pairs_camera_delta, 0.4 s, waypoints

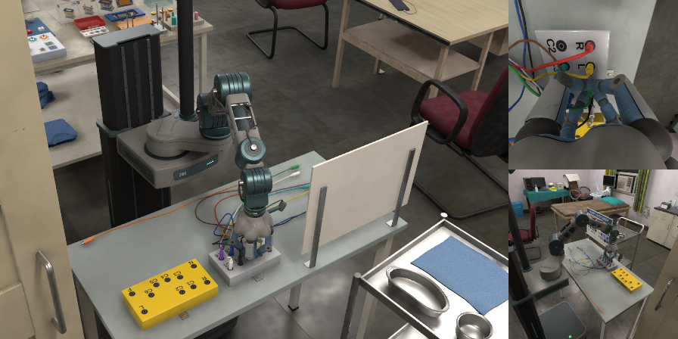R -7 238 1726, -5 80 60, -17 59 -79, 3, tips 0 -12 155, 7 0 155, 0 10 156, -17 0 156. Base. Camera 1289, 5 -80 -60

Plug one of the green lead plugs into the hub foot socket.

position x=+1 y=+11 z=+7 rotation rx=-0.4 ry=+0.4 rz=-0.1 grip=-3 thumb thumb_x=+0 thumb_y=+23 thumb_z=-15 index index_x=-35 index_y=+0 index_z=-30 middle middle_x=+0 middle_y=-38 middle_z=-32 ring ring_x=+37 ring_y=+0 ring_z=-28 | base forward=+0 left=+0 turn_left=+0.0
